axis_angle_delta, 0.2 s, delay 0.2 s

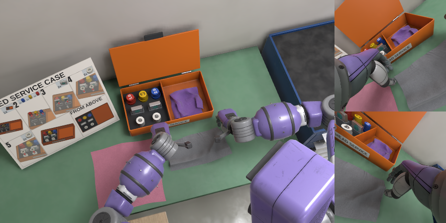R 455 -99 52, -7 1 -100, 98 -17 -7, 26, tips 15 26 124, 24 67 125, 6 67 125, -10 40 66. L 496 126 52, -7 1 -100, -98 17 7, 26, tips 15 -26 124, 21 -68 125, 4 -67 125, -13 -68 121. Base. Camera 69 255 1300, 39 -13 -91, -38 -93 -3

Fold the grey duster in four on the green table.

right position: -0.4 -0.5 0.3; rotation: -0.06 -0.61 0.79 1.9; gripper: 4.0; thumb: 0.0 -0.7 0.0; index: 0.0 0.7 0.0; middle: 0.0 0.7 0.0; ring: 0.0 0.0 0.0
left position: -0.3 -0.5 0.0; rotation: -0.02 -0.12 -0.99 5.4; gripper: 4.4; thumb: 0.0 1.1 0.0; index: 0.0 -1.1 0.0; middle: 0.0 -1.2 0.0; ring: 0.0 -1.1 0.0
base: 0.0 0.0 0.0
